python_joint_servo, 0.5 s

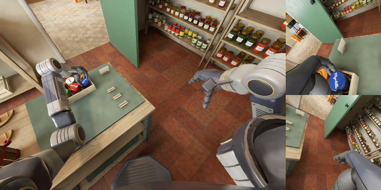R joints 76 55 -46 141 65 -116 32, 329 -274 1049, 0 0 -100, 100 0 0, 96, tips 15 -12 123, 21 106 124, 4 106 125, -13 107 122, -28 104 102. L joints 8 42 5 67 14 -76 -27, 644 254 874, 0 0 -100, -96 26 0, 45, tips 14 -16 124, 24 -77 125, 6 -75 125, -10 -42 56, -22 -41 51. Torso joints 580. Base. Camera 103 -13 1429, 55 -10 -83, -18 -98 0
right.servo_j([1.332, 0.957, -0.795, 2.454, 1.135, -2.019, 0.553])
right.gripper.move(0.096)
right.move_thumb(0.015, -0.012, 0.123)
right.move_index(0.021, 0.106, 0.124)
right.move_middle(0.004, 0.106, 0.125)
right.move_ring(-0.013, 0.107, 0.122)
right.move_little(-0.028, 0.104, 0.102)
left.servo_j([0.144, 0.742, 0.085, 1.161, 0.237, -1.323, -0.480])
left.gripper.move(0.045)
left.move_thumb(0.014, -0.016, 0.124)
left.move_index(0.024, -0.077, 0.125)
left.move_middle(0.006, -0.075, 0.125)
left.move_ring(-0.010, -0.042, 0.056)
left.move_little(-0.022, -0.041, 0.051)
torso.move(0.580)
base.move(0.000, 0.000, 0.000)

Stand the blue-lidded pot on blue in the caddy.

left.servo_j([0.144, 0.741, 0.085, 1.161, 0.237, -1.321, -0.480])
left.gripper.move(0.065)
left.move_thumb(0.015, -0.006, 0.124)
left.move_index(0.024, -0.087, 0.125)
left.move_middle(0.006, -0.087, 0.125)
left.move_ring(-0.010, -0.040, 0.059)
left.move_little(-0.022, -0.040, 0.054)
